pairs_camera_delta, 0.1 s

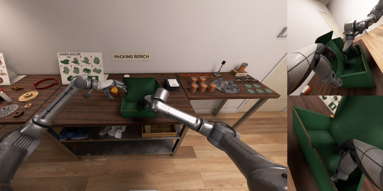R 27 98 782, -1 75 67, -53 -57 63, 80, tips 11 3 134, 25 96 136, 6 103 135, -12 102 132. L -166 -7 690, 42 56 72, -82 57 4, 85, tips 10 0 134, 26 -103 135, 6 -100 136, -12 -102 131. Base. Camera 1387, 0 -75 -66

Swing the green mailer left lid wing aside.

R: position x=+2 y=+10 z=+8 rotation rx=-0.3 ry=+0.0 rz=-0.1 grip=-2 thumb thumb_x=+0 thumb_y=+1 thumb_z=+1 index index_x=+0 index_y=+3 index_z=+0 middle middle_x=+0 middle_y=-3 middle_z=+1 ring ring_x=+0 ring_y=+0 ring_z=+0 | L: position x=-11 y=+1 z=+1 rotation rx=+0.0 ry=+0.1 rz=+0.1 grip=+1 thumb thumb_x=+0 thumb_y=+0 thumb_z=+0 index index_x=-1 index_y=+1 index_z=+0 middle middle_x=+1 middle_y=-2 middle_z=-1 ring ring_x=+0 ring_y=+0 ring_z=+0 | base forward=+0 left=+0 turn_left=+0.0
